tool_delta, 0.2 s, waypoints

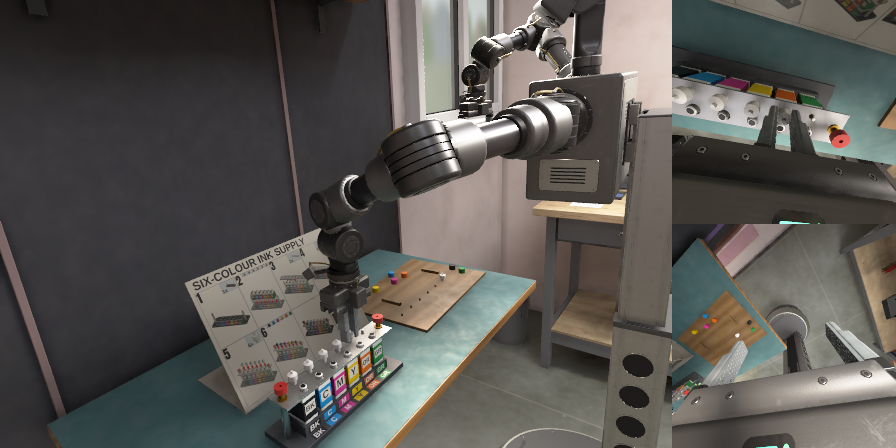R 481 176 1513, 0 100 0, 89 0 46, 110. L -19 486 804, 0 100 0, 67 0 75, 17. Base. Camera 606, -3 28 96, 100 10 0

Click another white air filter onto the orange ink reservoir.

R500500500 L501500506500500500491 B500500500
